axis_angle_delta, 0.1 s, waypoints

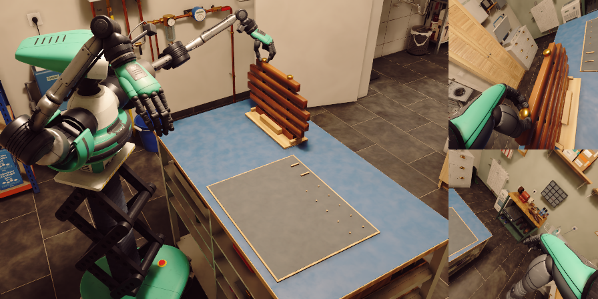R 430 -321 594, 0 0 -100, 88 -48 0, 96, tips 15 -12 123, 21 106 124, 4 106 125, -13 107 122, -28 104 102. L 480 673 318, 1 1 -100, -100 -5 -1, 19, tips 16 -31 124, 24 -64 125, 6 -65 125, -10 -42 57, -22 -42 51. Base. Camera 853 -1064 1096, -26 77 -58, 96 29 -5

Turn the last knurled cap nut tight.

right position: 0.0 0.0 0.0; rotation: 0.51 0.39 0.77 0.2
left position: 0.0 0.0 -0.1; gripper: 0.4; thumb: 0.0 -0.2 -0.1; index: 0.0 0.2 -0.1; middle: 0.0 0.1 0.0; ring: 0.0 0.1 0.0; little: 0.1 0.1 0.0
base: 0.0 0.0 0.0
